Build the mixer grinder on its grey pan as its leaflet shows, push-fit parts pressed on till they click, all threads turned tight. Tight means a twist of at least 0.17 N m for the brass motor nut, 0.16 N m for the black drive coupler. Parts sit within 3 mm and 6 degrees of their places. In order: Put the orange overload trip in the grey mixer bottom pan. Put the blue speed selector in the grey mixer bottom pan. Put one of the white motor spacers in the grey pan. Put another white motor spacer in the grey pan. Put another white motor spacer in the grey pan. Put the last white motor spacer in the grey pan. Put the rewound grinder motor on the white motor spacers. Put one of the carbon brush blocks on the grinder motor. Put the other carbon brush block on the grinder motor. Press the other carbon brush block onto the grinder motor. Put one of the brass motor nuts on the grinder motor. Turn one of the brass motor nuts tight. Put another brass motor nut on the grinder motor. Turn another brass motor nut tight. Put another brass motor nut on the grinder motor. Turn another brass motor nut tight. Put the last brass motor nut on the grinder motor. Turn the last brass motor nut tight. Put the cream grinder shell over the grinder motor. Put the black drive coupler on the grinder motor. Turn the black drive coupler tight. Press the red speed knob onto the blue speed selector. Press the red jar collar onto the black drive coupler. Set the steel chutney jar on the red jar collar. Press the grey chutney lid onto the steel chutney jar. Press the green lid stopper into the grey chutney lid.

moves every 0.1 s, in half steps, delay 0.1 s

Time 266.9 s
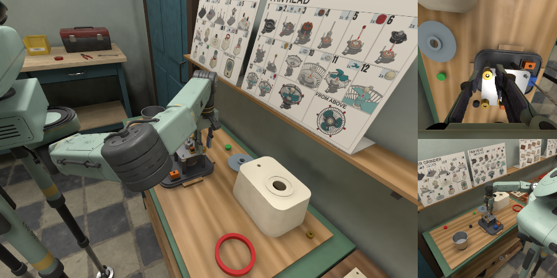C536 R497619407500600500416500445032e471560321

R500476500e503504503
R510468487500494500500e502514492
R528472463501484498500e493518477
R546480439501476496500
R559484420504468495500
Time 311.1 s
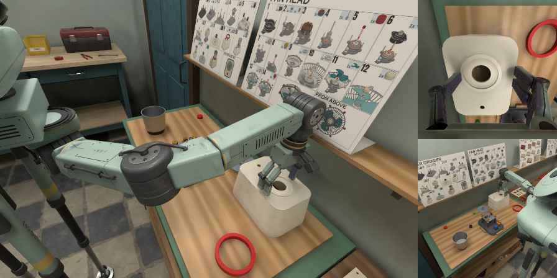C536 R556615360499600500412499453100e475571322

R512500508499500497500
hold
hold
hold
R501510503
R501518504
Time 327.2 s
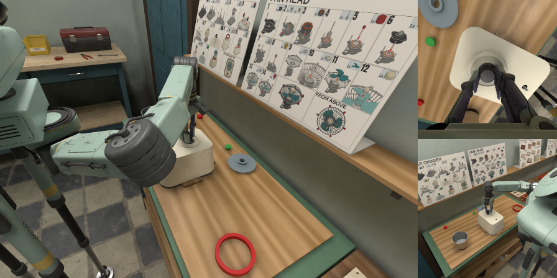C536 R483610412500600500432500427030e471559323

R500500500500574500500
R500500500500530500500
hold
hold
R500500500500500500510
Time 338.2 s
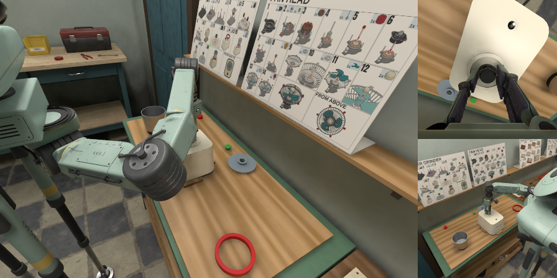C536 R483611412500600500418500557037e476571324

hold
R500500500500500500487
hold
hold
hold
hold
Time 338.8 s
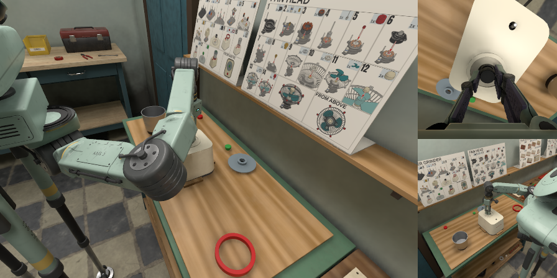C536 R483611412500600500417500556029e476571324

hold
R500500500500508500494
R500500500500546500500e489474496
R500500500500588500500
R500500500500610500500
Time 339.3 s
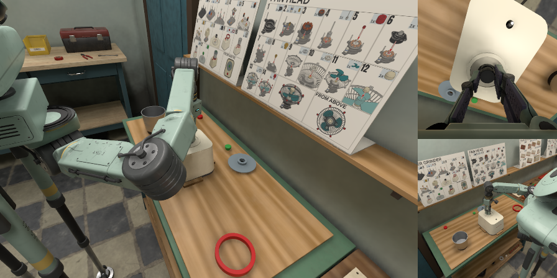C536 R483611412500600500425500567029e476569323

R500500500500616500500
R500500500500614500500e486468498
R500500500500614500500e492482500
R500500500500612500500e500502500
R500500500500614500500e496494499
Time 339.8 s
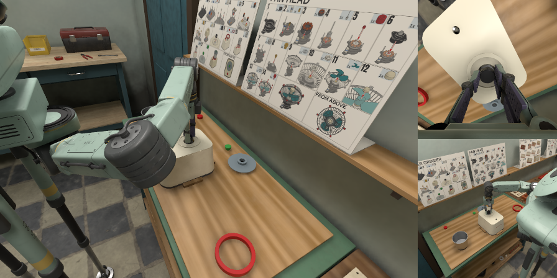C536 R483611412500600500517500599029e471559322

R501500498500616500500e500500500
R501500498500616500500e500498500
R500500500500616500500e502504501
R500500500500616500500e502504501
R500500500500614500500e500500500
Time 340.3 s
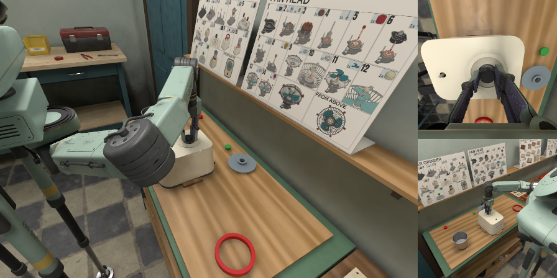C536 R483611412500600500597500525029e471560323

R501500498500614500500e498496499
R501500498500616500500e496494499
R501500498500614500500e502504501
R500500500500616500500e501502498
R500500500500614500500e503504499
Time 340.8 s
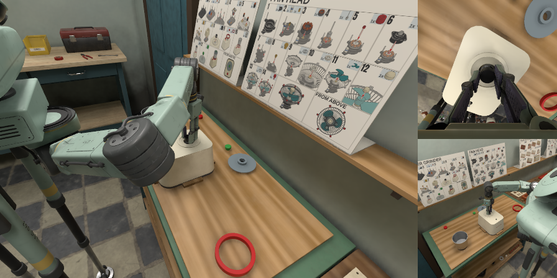C536 R483611412500600500578500438029e471559323

R500500500500614500500e503508497
R500500500500614500500e499500497
R500500500500614500500e498498499
R500500500500614500500e496494499
R500500500500616500500e503504499
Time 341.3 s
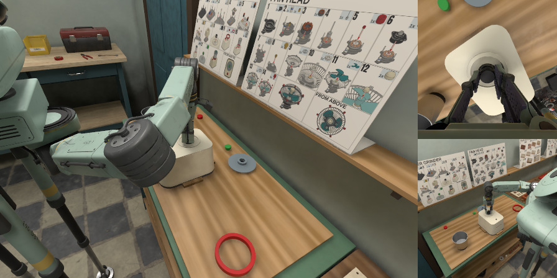C536 R483611412500600500486500401029e471559323

R500500500500614500500e497494497
R500500500500614500500e496492499
R500500500500606500500e494492498
R500500500500568500500
R500500500500526500500
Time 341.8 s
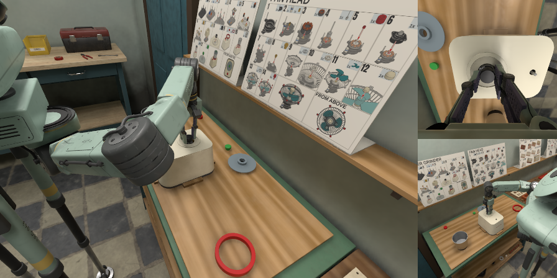C536 R483611412500600500408500460029e471558323

hold
hold
R500500500500500500510
R500500500501500498509
hold
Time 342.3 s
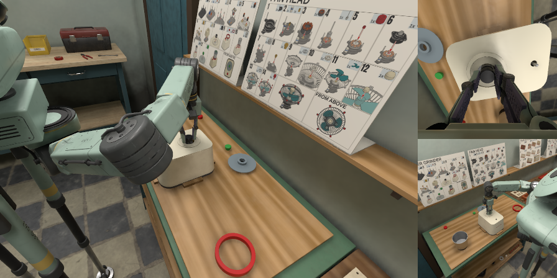C536 R483611412500600500404500471030e470557322

R500500500500500500500
R500500500500492500500
R500500500500454500500
R500500500500412500500e522542503
R500500500500392500500
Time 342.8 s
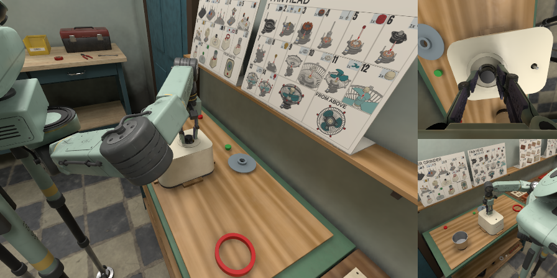C536 R483611411500600500409500458038e471559322

R500500500500386500500
R500500500498386499500e514528509
R500500500498388499500e507514504
R500500500500386500500e498496499
R500500500500386500500e500500500
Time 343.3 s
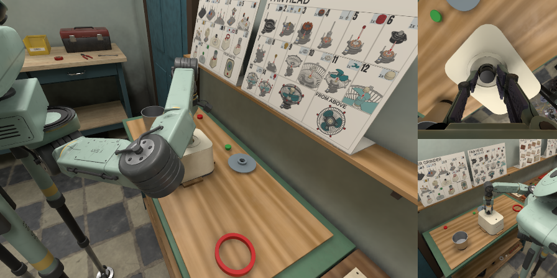C536 R483611411500600500487500401038e475568323

R500500500500386500500e498494499
R500500500500384500500e502506501
R500500500500388500500e498496499
R500500500500384500500e502506501
R500500500500384500500e498496499
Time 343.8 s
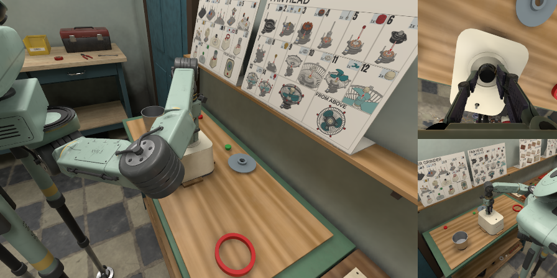C536 R483611412500600500578500438038e475568323

R500500500500386500500e502506501
R500500500500384500500e498496499
R500500500500388500500e504508501
R500500500500384500500e499496502
R500500500500386500500e499496502
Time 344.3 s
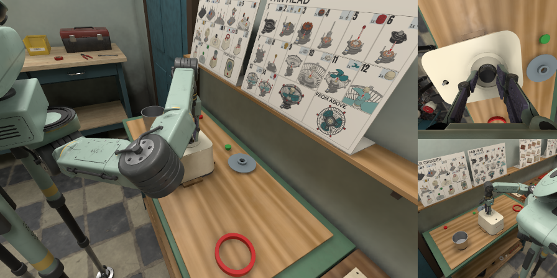C536 R483611411500600500593500536038e475569323

R500500500500384500500e496490499
R500500500500386500500e500502500
R500500500500386500500e499498502
R500500500500384500500e502504501
R500500500500384500500e500498500
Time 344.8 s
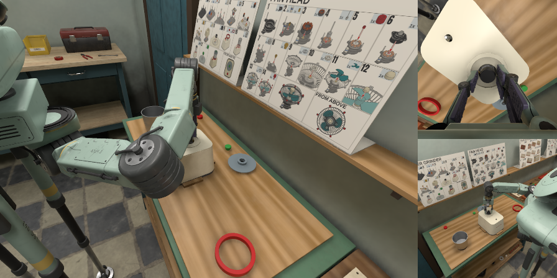C536 R483611412500600500517500598038e475568323

R500500500500388500500e502504501
R500500500500386500500e499498502
R500500500500392500500
R500500500500434500500
R500500500500474500500
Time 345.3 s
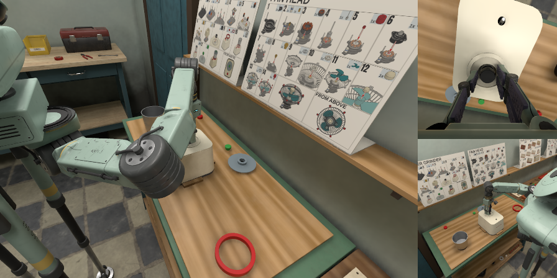C536 R483611411500600500421500561038e476571324

hold
hold
R500500500500502500486
hold
R500500500500500500500
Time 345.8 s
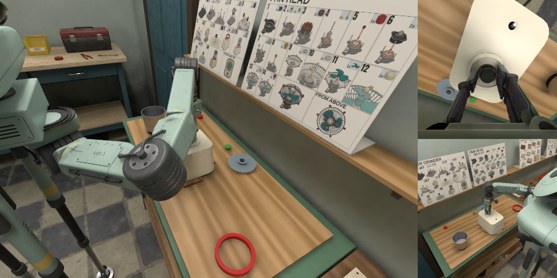C536 R483611411500600500418500557037e476571324

hold
hold
hold
R500500500500508500493
R500500500500546500504e489474495
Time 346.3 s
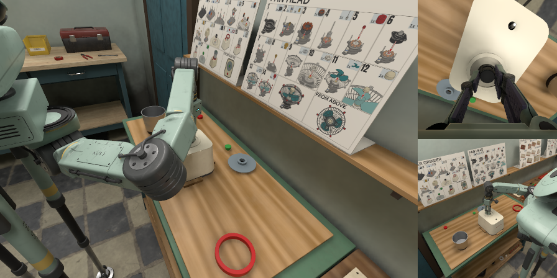C536 R483611412500600500418500557030e476571324

R500500500500588500500
R500500500500608500500
R500500500500616500500
R500500500500616500500e484468497
R500500500500616500500e490480499
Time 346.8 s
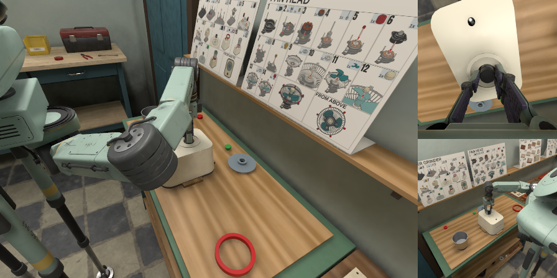C536 R483611412500600500488500599030e472561323

R502500501500614500500e500500500
R501500498500616500500e500502500
R501500498500614500500e502504501
R501500498500614500500e497494501
R500500500500616500500e499496502
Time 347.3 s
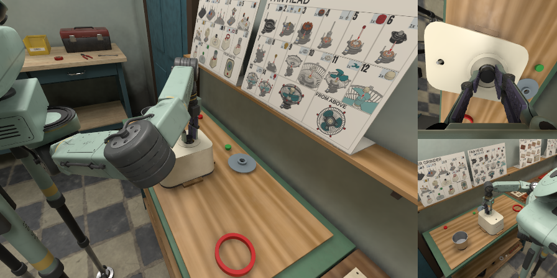C536 R483611412500600500578500562030e471560322

R500500500500616500500e502504501
R501500498500612500500e500500500
R501500498500616500500e502506501
R501500498500616500500e497494501
R501500498500614500500e500500500
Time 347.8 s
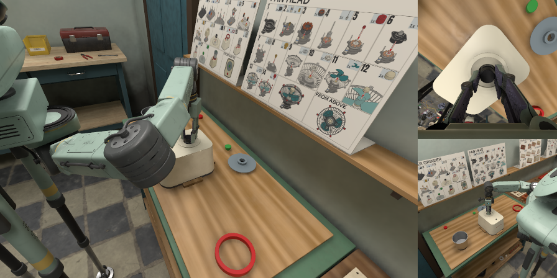C536 R483611412500600500589500454030e471560322

R500500500500614500500e499496502
R500500500499614502500e502502501
R500500500500614500500e503506499
R500500500500614500500e500500500
R500500500500614500500e498498499
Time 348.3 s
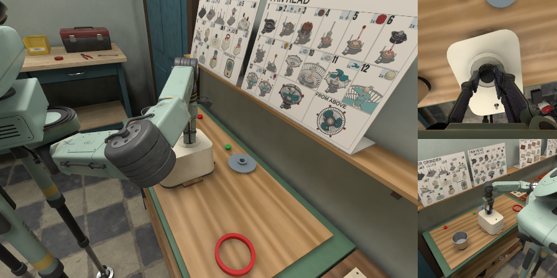C536 R483611412500600500517500401030e471560323

R500500500500616500500e496494499
R500500500500612500500e503504499
R500500500500614500500e497494497
R500500500500614500500e495492496
R500500500500608500500e494492498
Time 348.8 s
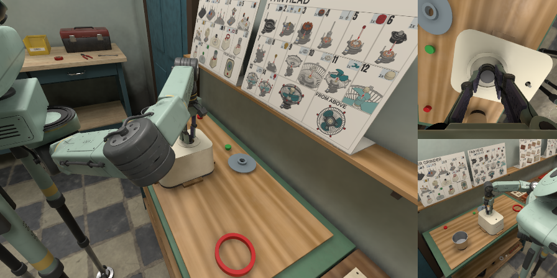C536 R483611412500600500423500436030e471559323

R500500500500566500500
R500500500500526500500
hold
hold
R500500500500500500510
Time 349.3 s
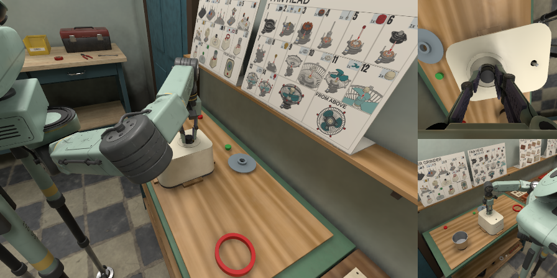C536 R483611412500600500404500471030e470557323

R500500500500500500508
hold
hold
R500500500501492498500
R500500500500452500500
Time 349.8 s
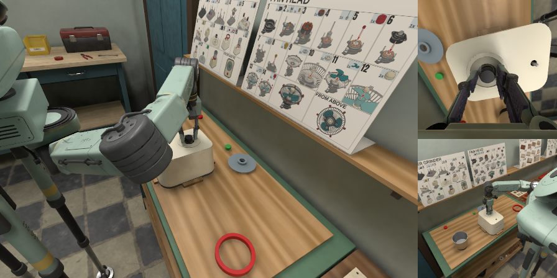C536 R483611411500600500404500471038e470557323

R500500500500408500500
R500500500500384500500e528558505
R500500500500380500500
R500500500500378500500e511522505
R500500500500378500500
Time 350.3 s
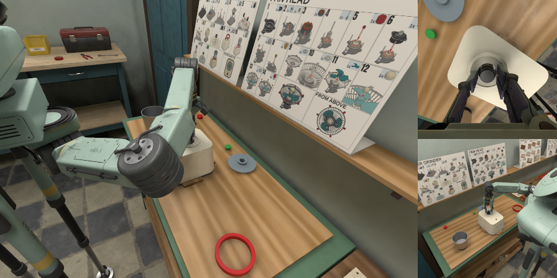C536 R483611412500600500472500404038e475568323

R500500500500380500500e498496499
R500500500500380500500e498496499
R500500500500380500500e496490499
R500500500500378500500e502504501
R500500500500380500500e502504501
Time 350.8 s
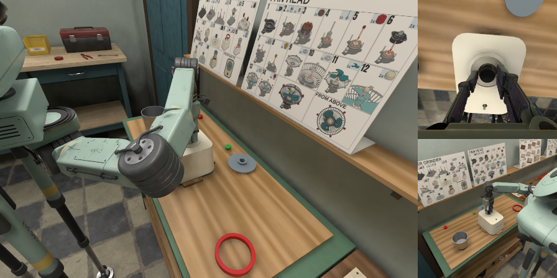C536 R483611412500600500563500423038e475568323

R500500500500378500500e499498497
R500500500500378500500e500500500
R500500500500378500500e500500500
R500500500500380500500e502504501
R500500500500380500500e498494499
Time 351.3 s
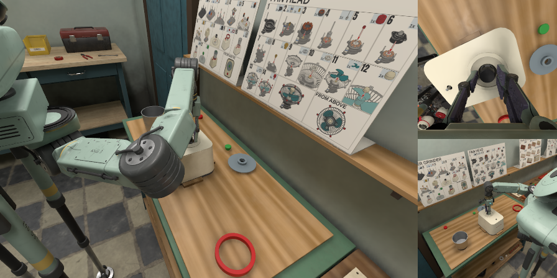C536 R483611412500600500598500522038e475568324

R500500500500378500500e500500500
R500500500500378500500e496492499
R500500500500378500500e502506501
R500500500500380500500e500500500
R500500500500382500500e500500500
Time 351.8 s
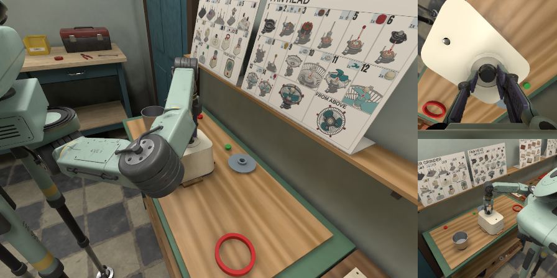C536 R483611411500600500526500597038e475568323

R500500500500378500500e499498497
R500500500500378500500e500500500
R500500500500380500500e500500500
R500500500500378500500
R500500500500390500500
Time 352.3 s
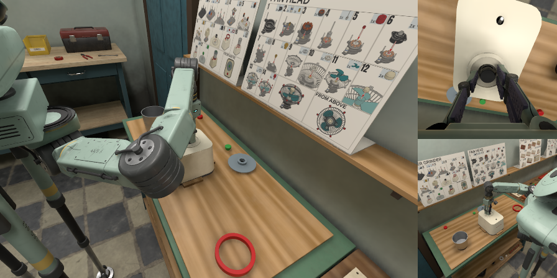C536 R483611411500600500425500567038e475568323

R500500500500430500500
R500500500498472499500
hold
hold
R500500500500502500483
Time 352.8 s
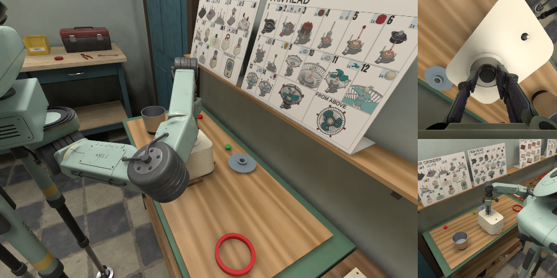C536 R483611412500600500404500530038e478574325

R500500500
hold
hold
hold
hold
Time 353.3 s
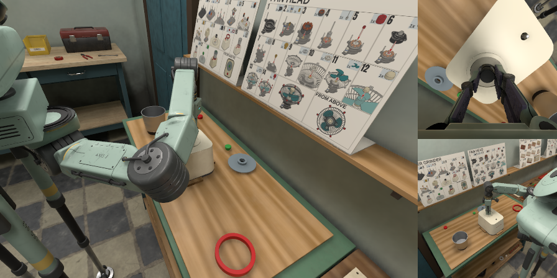C536 R483611412500600500405500530029e478573325

R500500500500506500500
R500500500500546500500
R500500500500588500500e484462491
R500500500500608500500
R500500500500612500500
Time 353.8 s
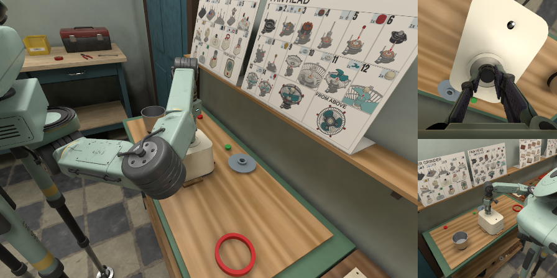C536 R483611412500600500425500566029e476570324

R500500500500614500500
R502500501500616500500
R502500501500614500500e489478496
R502500501501612498500e499500497
R501500498501616498500e499500497
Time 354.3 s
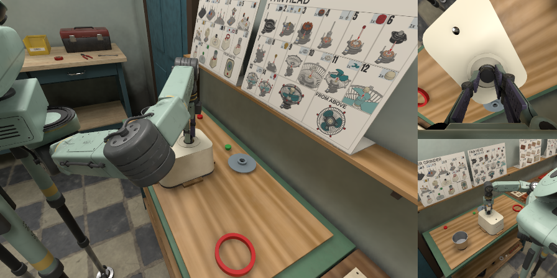C536 R483611412500600500519500598029e471559323

R501500498500616500500e498498499
R501500498500614500500e497494501
R500500500500612500500e502504501
R500500500500616500500e501500503
R501500498500614500500e502504501
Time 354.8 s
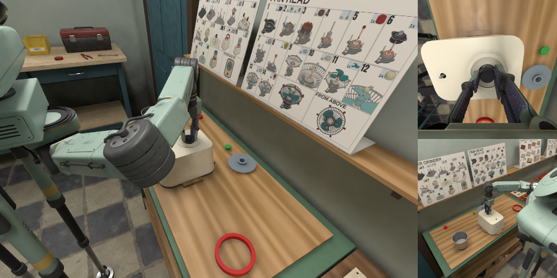C536 R483611412500600500594500533029e471559322

R501500498500612500500e502504501
R501500498500616500500e500500500
R500500500500616500500e499498502
R500500500500614500500e497494501
R500500500500614500500e502504501
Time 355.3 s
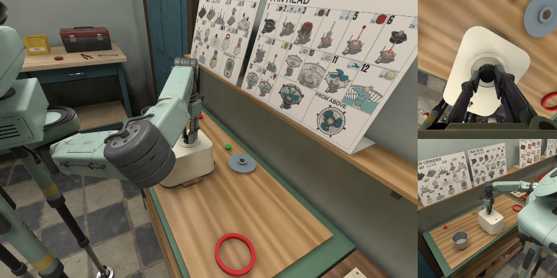C536 R483611412500600500570500429029e471559322

R500500500500614500500e502502501
R500500500500614500500e502504501
R500500500500616500500e496492499
R500500500500616500500e498496499
R500500500500618500500e502502501
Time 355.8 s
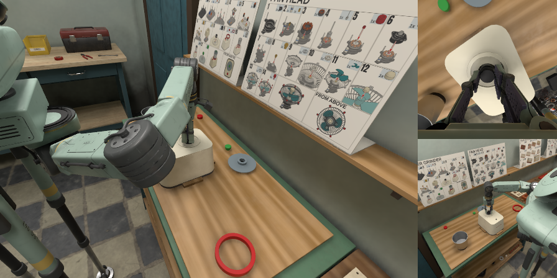C536 R483611412500600500486500401029e471560322

R501500498500620500500e500500500
R501500498502610501500
R498500499502570501500
R497500501499528502500
hold
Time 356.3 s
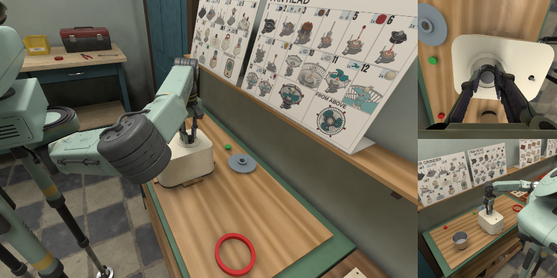C536 R483611411501600500418500443029e470557322

hold
R499500502500508500500e506508502
R499500502500512500500e508514500
hold
hold
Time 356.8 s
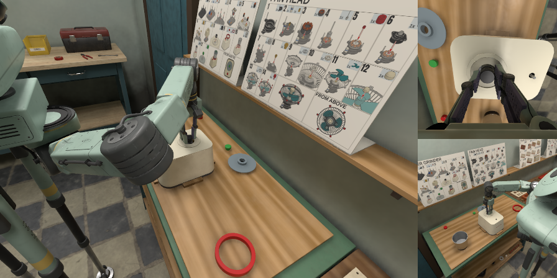C536 R483611411500600499415500447029e470558322

R499500502
hold
R499500502502504501516
hold
hold
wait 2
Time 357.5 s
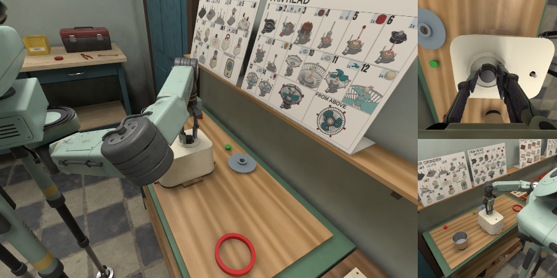C536 R483611412500600500414500448043e471558322

hold
R500498500
R500486500
R498472506500498500500
R497466537499488497500
R496474574499474496500
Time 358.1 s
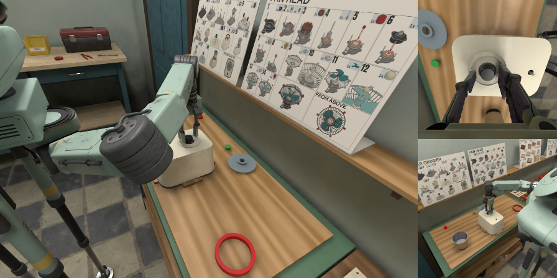C536 R483608412500600500414500448045e470557323

R498496606500464494500
R500514621500458492500e555528613
R502528628501452490500e556550622
R504536629501448490500e542544622
R505542631500446487500e525530621
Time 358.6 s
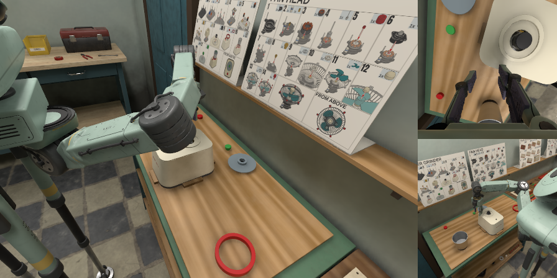C536 R482608438506600501436504424045e481560348

R507546632500444485500
R507550632500442485500
R508548628498444485500
R508550630497444484500
R508550628497446484500
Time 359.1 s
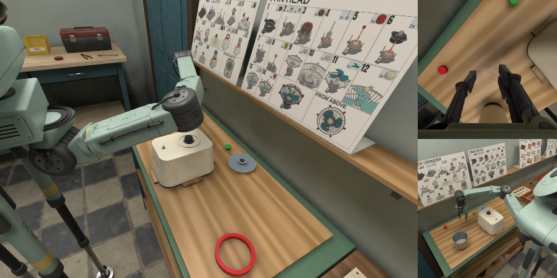C536 R483619472515599504481507402045e483567380

R507552626496448486500
R508550622496454486500
R508546609498460487500
R506542594497468489500
R506530556499482491500
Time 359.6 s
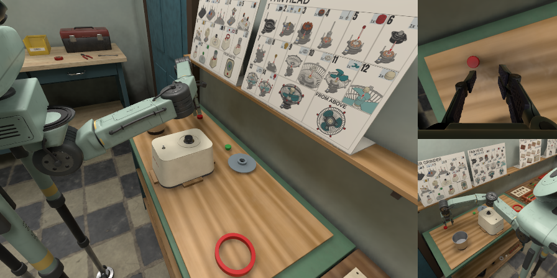C536 R485632504523597507525501403045e474575409

R504516520501492496500
R504506501
hold
hold
hold
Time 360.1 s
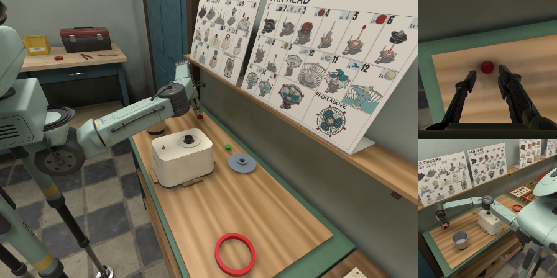C536 R485636511526596509533499406045e471578416

R508516500502502501500
R514532502
R515538505500502500500
R513532506
R508518502
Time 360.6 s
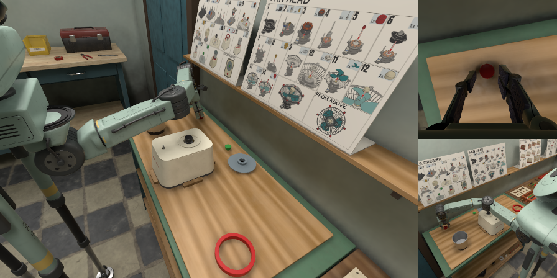C536 R487642512526596509532500405045e471580416

R502506501
hold
hold
R500500500
R500500500500500500478
hold
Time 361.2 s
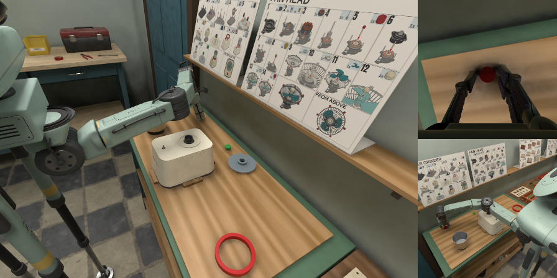C536 R488644512526596509532500405045e471582416

hold
hold
hold
hold
R500498500
